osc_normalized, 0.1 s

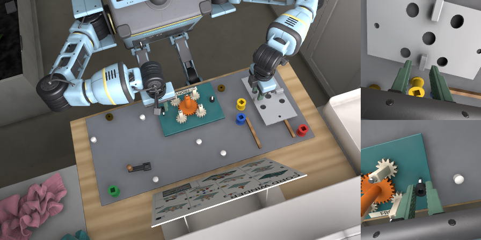R 443 -104 76, 0 1 -100, -1 -100 -1, 19. L 496 256 64, 0 0 -100, 100 0 0, 33. Base. Camera 1017 -133 1062, -45 7 -89, 30 95 -8

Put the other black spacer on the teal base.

[-0.001, -0.002, -0.015, 0.000, 0.000, 0.000, 1.00, 0.000, 0.000, 0.000, 0.000, 0.000, 0.000, 0.41, 0.000, 0.000, 0.000]
